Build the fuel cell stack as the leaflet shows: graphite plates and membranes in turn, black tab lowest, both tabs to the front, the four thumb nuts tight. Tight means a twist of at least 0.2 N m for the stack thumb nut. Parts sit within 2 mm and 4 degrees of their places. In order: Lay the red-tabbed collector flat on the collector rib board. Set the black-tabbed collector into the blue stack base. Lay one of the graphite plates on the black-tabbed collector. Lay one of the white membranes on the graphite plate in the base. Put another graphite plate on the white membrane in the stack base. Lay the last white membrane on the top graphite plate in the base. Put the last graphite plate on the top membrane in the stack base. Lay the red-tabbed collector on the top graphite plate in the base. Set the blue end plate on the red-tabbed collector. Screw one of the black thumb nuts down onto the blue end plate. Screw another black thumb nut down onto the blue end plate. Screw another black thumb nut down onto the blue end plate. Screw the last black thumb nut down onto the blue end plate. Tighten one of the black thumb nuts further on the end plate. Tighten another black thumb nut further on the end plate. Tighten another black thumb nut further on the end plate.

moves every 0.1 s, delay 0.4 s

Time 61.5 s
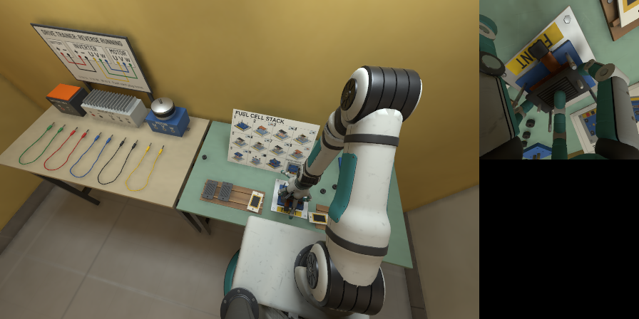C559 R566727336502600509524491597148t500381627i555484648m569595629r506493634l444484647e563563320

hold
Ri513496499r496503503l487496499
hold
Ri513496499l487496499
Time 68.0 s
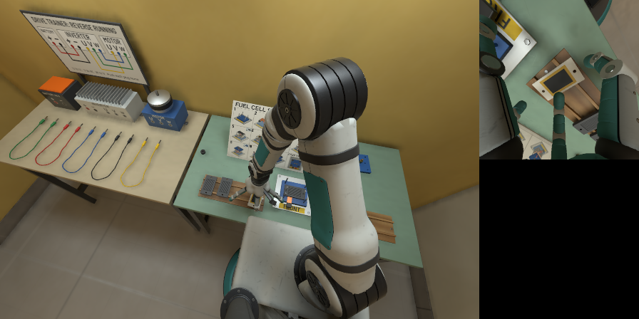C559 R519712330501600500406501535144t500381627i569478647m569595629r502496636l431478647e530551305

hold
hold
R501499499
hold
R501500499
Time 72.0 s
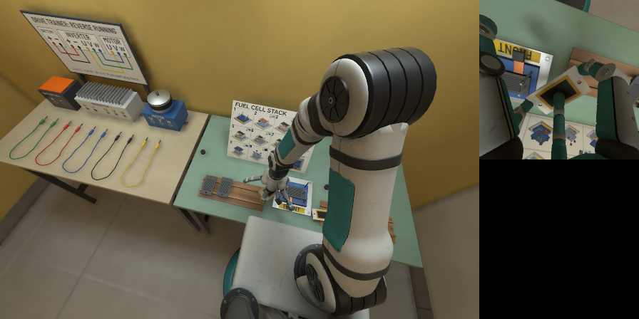C559 R537702333500600500442500582144t500381627i556484647m569595629r502496636l445483647e544543299

R533499503500526499500
R527499502500525499500
R519499501500522499500
R512499500500519500500
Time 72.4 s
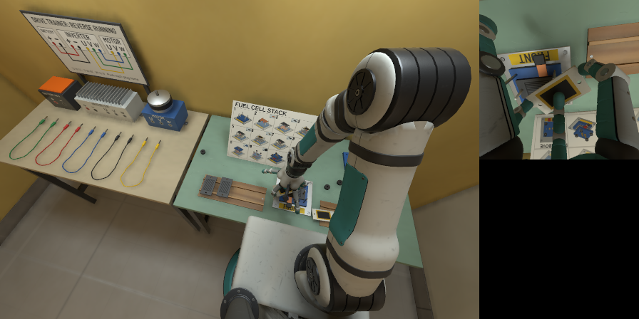C559 R553702334500600500477500597144t500381627i556484647m569595629r502496636l445483647e553543300

R506501500500511500500
R502502499500504499500
hold
hold
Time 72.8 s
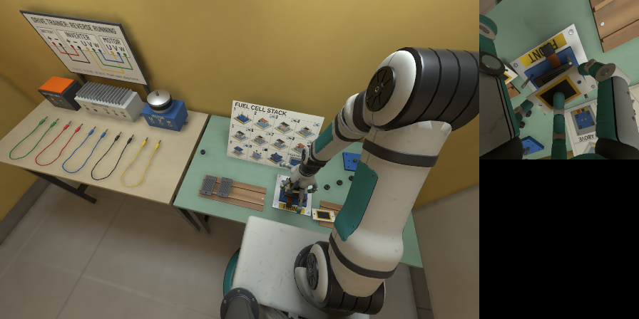C559 R564702336500600500514500599144t500381627i556484647m569595629r502496636l445483647e559544301

hold
hold
R501500499
hold
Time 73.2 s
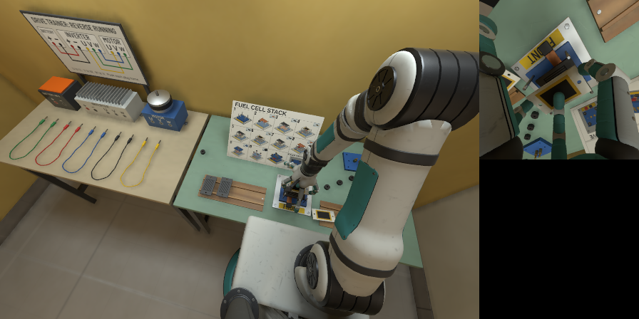C559 R566703336501600499524500597144t500381627i556484647m569595629r502496636l445483647e560544301

hold
hold
R501503498504500500500
R501506498506500500500
R500507498504500500500
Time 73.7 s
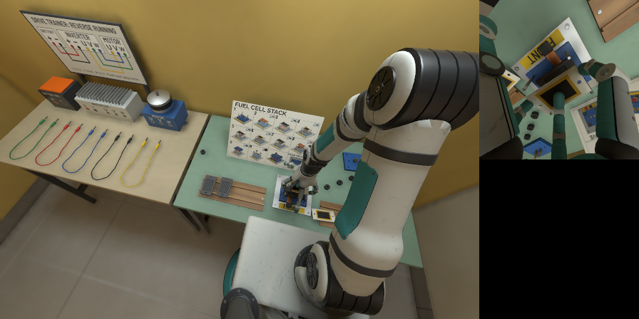C559 R566703336501600499524500597144t500381627i556484647m569595629r502496636l445483647e560545301

R500506498
R501506499
R501505499
R501504499
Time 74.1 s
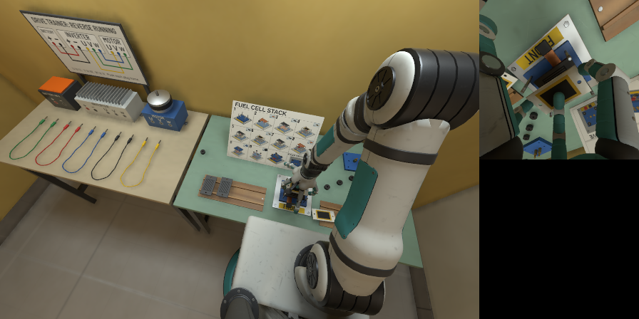C559 R566705336501600505524495597144t500381627i556484647m569595629r502496636l445483647e561545302

R500504499
hold
hold
hold
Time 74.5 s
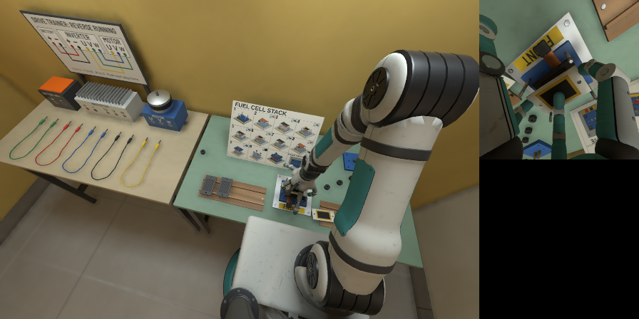C559 R566708336501600505524495597144t500381627i556484647m569595629r502496636l445483647e561547304

R501507498
R501515498
R501518499
R501516499
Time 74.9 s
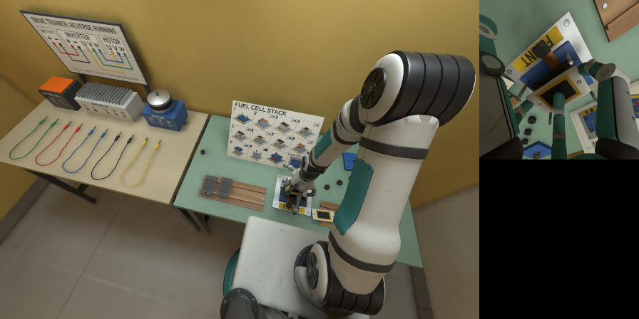C559 R566709336501600505524495597144t500381627i556484647m569595629r502496636l445483647e561548306

R501509499
hold
hold
hold
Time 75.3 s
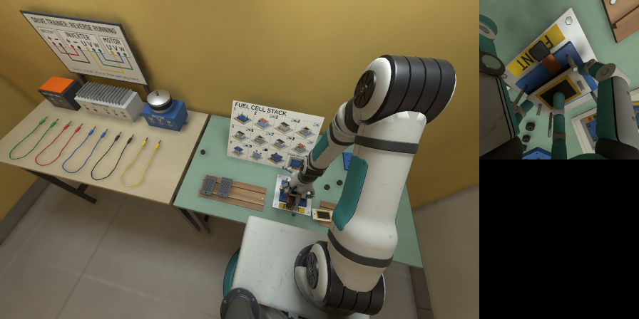C559 R566715336501600505524495597144t500381627i556484647m569595629r502496636l445483647e562552310

R501500499i511496500l489496500
Ri513496499l487496499
Ri513496499l487496499
Ri510496499l490497499
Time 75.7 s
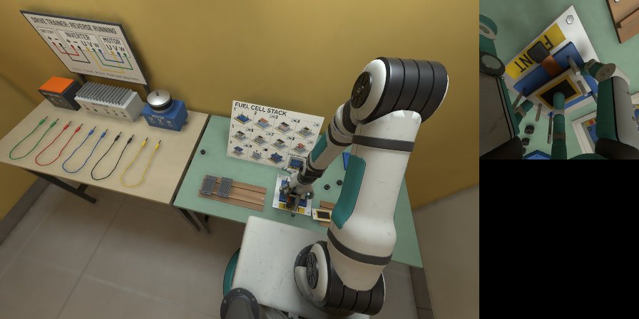C559 R566716336501600505524495597144t500381627i556484647m569595629r502496636l445483647e562554312

Ri503498500l497498500
Ri500499500l500499500
Ri498500500
hold
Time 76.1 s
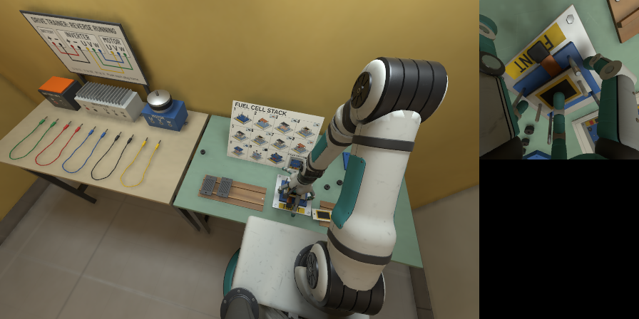C559 R566717336501600505524495597144t500381627i568480647m569595629r502496636l433479647e562554312

Rl501500500
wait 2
R500495499501499500500
R499488499500498500500
R495475499500493500500
R490465499500487500500
R480460500499482500500
R470463501499479500500
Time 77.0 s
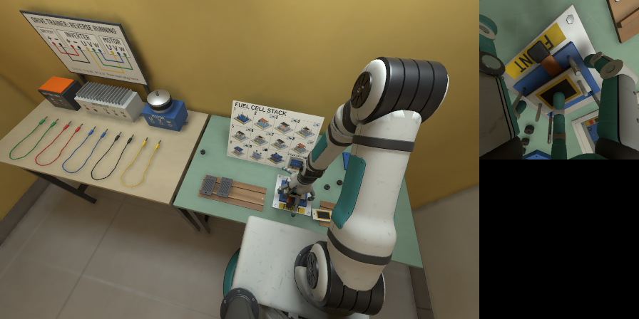C559 R566716336501600505524494597144t500381627i569478647m569595629r502496636l432478647e562554312

R460475503499478500500
R454488504499478500500
R451496504499478501500
R450499504499479501500
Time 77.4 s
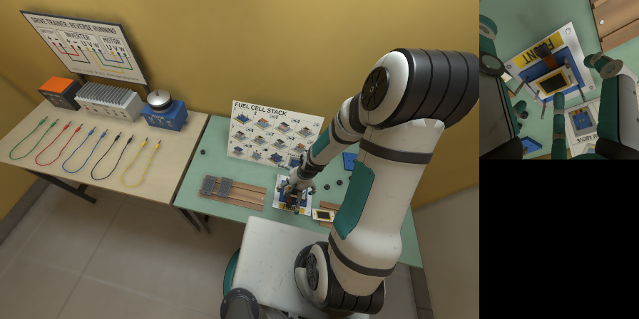C559 R561703336501600505506495600144t500381627i569478647m569595629r502496636l432478647e557544300

R450500503499479500500
R450500504499478500500
R450500504499478501500
R450500504499478501500
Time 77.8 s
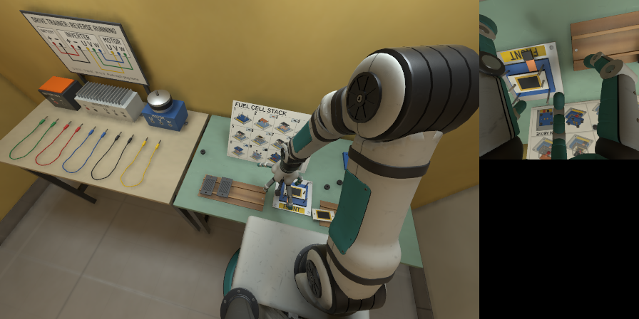C559 R542696338500600504474496596144t500381627i569478647m569595629r502496636l432478647e547540295

R450499503499478500500
R450501503499478500500
R451505503500478500500
R453511503500478500500
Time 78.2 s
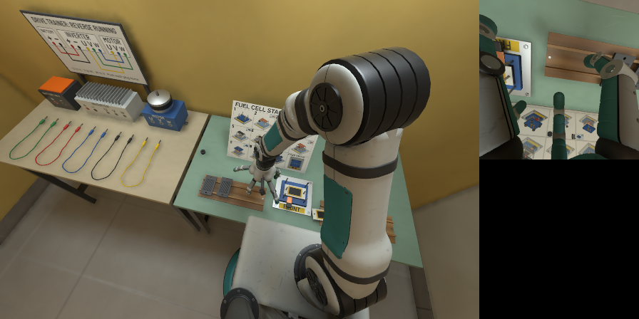C559 R520696340499600502444498583144t500381627i569478647m569595629r502496636l432478647e536542296

R458519503500478500500
R465526502499479501500
R476527501499481501500
R486523501500485500500
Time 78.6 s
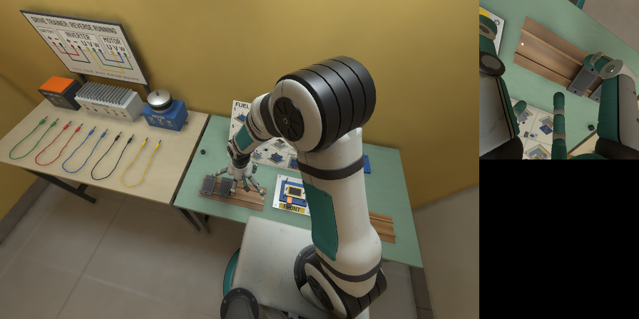C559 R498697342500600501420500560144t500381627i569478647m569595629r502496636l432478647e525546297

R495515500501491500500
R499507499501496501500
hold
R501500499
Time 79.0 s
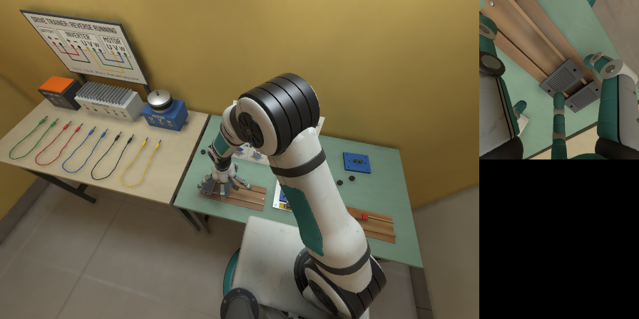C559 R483707343501600499405501533144t500381627i569478647m569595629r502496636l432478647e514556302

hold
hold
hold
R501508498
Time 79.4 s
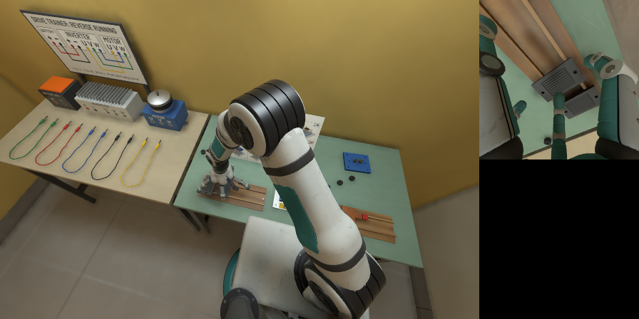C559 R481712343500600500403500524144t500381627i569478647m569595629r502496636l432478647e512560304

R501516498
R500519498
R500516499500500500500
R501509499
hold
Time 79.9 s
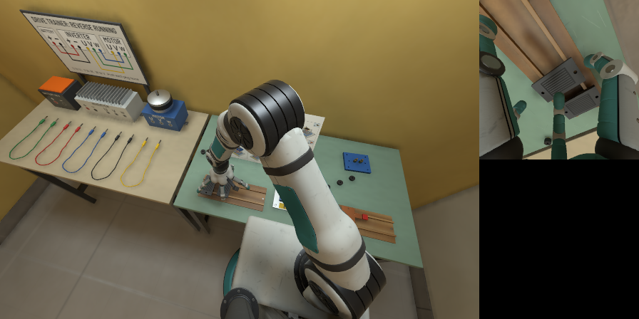C559 R481713344500600500403500524144t500381627i569478647m569595629r502496636l432478647e511561305

hold
Ri491502500l509503500
Ri487504501l513504501
Ri487504501l513504501
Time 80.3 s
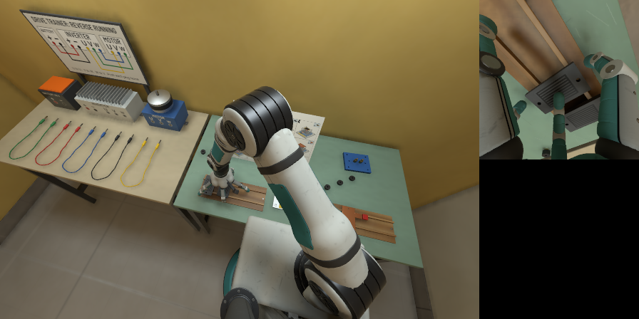C559 R481720343501600500403501524144t500381627i569478647m569595629r502496636l432478647e509566307

Ri487504500l513504500
Ri487504499l511504499
Ri487503499l513504499
Ri487502499l513503499
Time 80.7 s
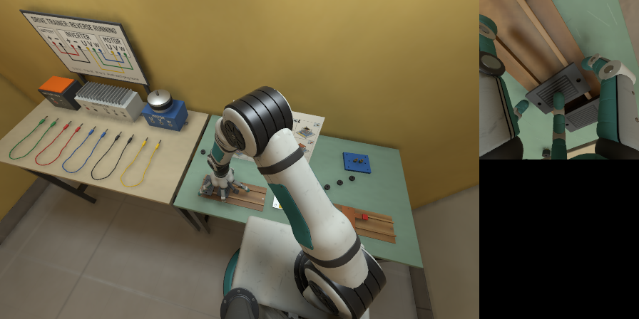C559 R481720343501600500403501525144t500381627i562480647m569595629r502496636l438480647e509566308

hold
hold
R502494499500503500500l513501499
R505488498500506500500
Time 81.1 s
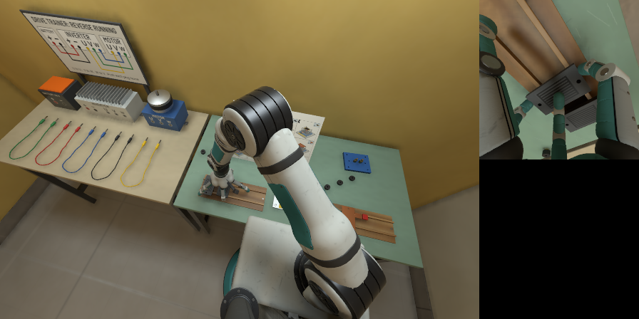C559 R481720343501600500403501525144t500381627i556483647m569595629r502496636l444484647e509566307

R511475498500512500500
R519464498500517500500
R530461497500520500500
R539466496500521500500
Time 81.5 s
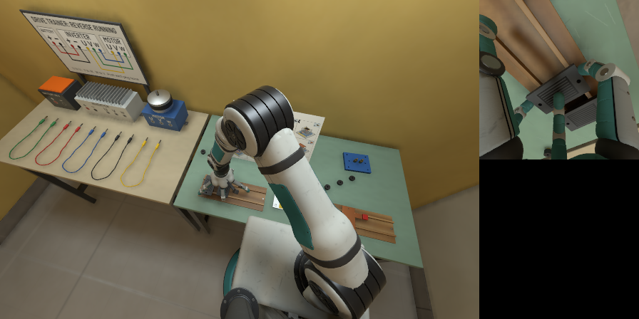C559 R482719343501600500404501527144t500381627i556483647m569595629r502496636l444484647e509565307

R544478495500521500500
R547490495500521499500
R548497495500521499500
R548499496500520500500
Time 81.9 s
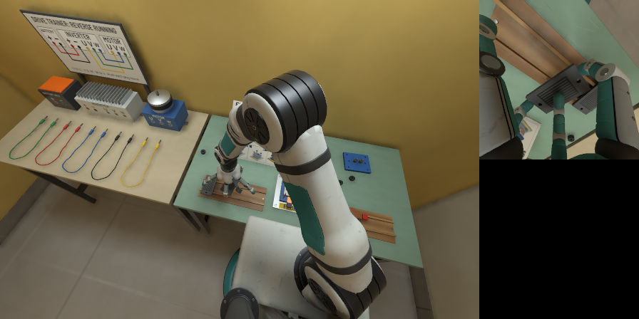C559 R492705343500600500414500551144t500381627i556483647m569595629r502496636l444484647e517554302

R549499495500520500500
R549499495500521499500
R548499495500521499500
R548499495501521499500
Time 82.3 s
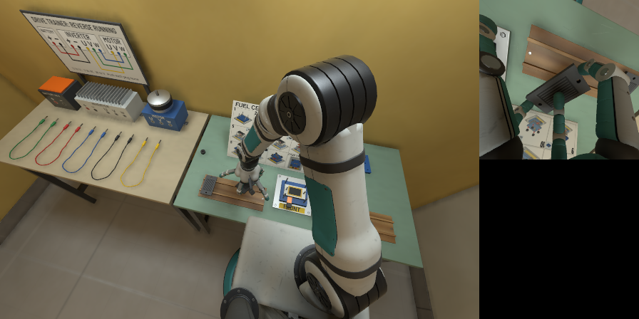C559 R511701341500600500434500575144t500381627i556483647m569595629r502496636l444484647e529547300

R548498495500521499500
R548498495500520500500
R548499495500520500500
R546499495500521499500
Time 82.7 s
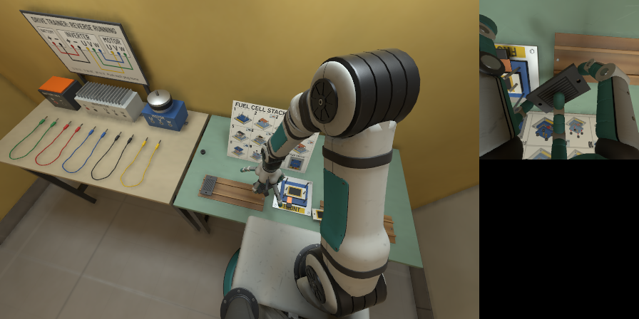C559 R532701339500600500460500592144t500381627i556483647m569595629r502496636l444484647e540545301

R540499496500521499500
R534499496500520499500
R524499497500518499500
R515499498500515499500
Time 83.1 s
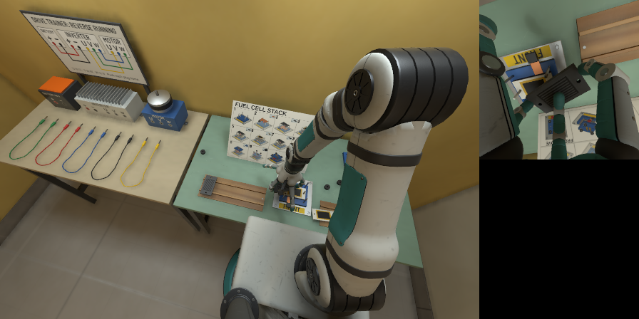C559 R550701338499600500486500599144t500381627i556483647m569595629r502496636l444484647e551543300

R507500499500509499500
R503501499
R501501499
R501500499501500500500
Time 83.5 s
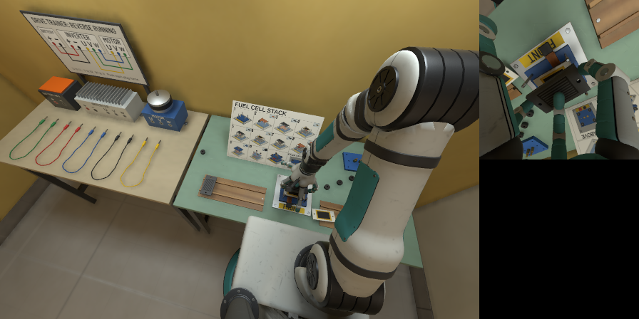C559 R565701336500600500519500598144t500381627i556483647m569595629r502496636l444484647e559543300

hold
R500499498
R500499499500500500500
hold
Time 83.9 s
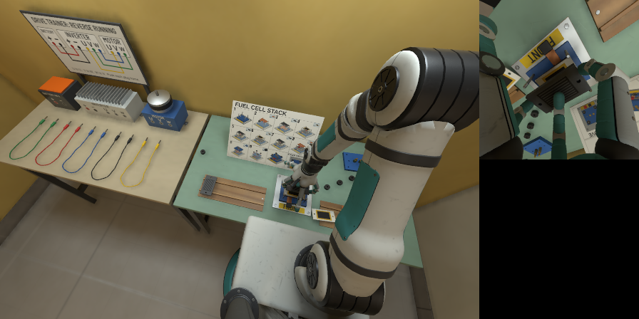C559 R566702336501600500524500597144t500381627i556483647m569595629r502496636l444484647e560544300

R501499499
hold
hold
hold
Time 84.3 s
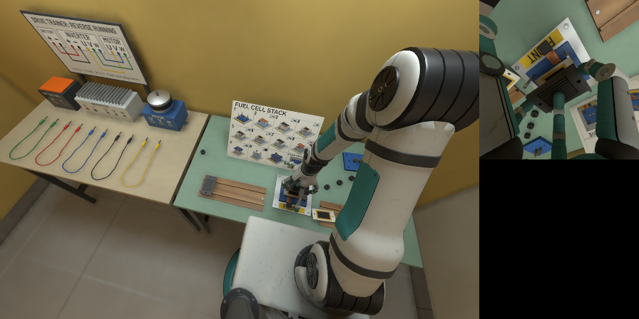C559 R566702336501600500524500597144t500381627i556483647m569595629r502496636l444484647e560544300

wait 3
R501502498505501499500
R501505497509501499500
R500507497
R500507498502500500500
R500506499501500500500
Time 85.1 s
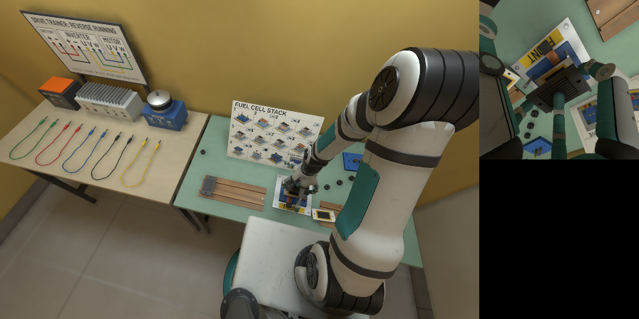C559 R566702336501600501524499597144t500381627i556483647m569595629r502496636l444484647e560544300

R501504499
R501504499
R501504499
hold
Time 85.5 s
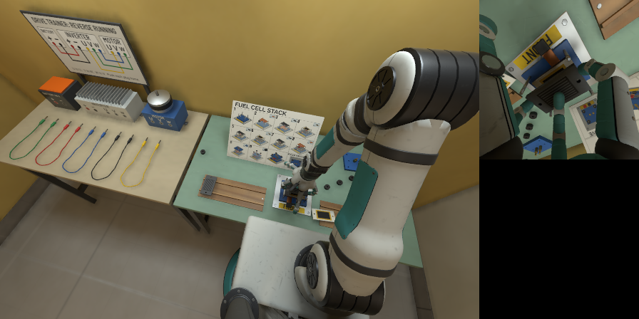C559 R566705336502600508525492596144t500381627i556483647m569595629r502496636l444484647e561545302

hold
hold
R501506498
R501513498
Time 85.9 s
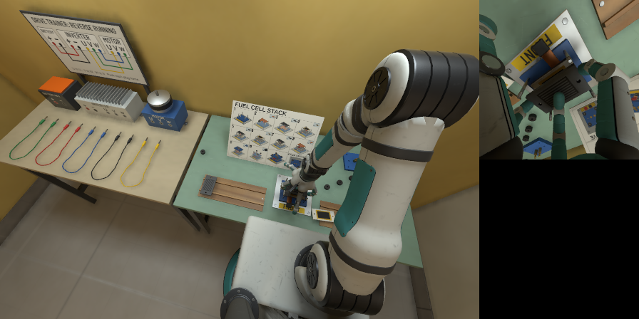C559 R566707336502600508525491596144t500381627i556483647m569595629r502496636l444484647e561546304

R500516499
R500514499
R500508499
R501502498
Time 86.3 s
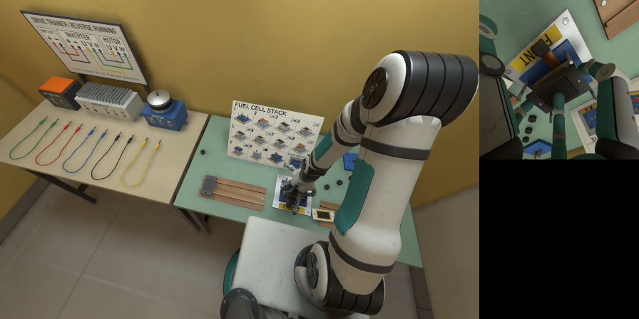C559 R566709336502600509525491596144t500381627i556483647m569595629r502496636l444484647e561547305

hold
hold
Ri511496500l489496500
Ri513496499l487496499
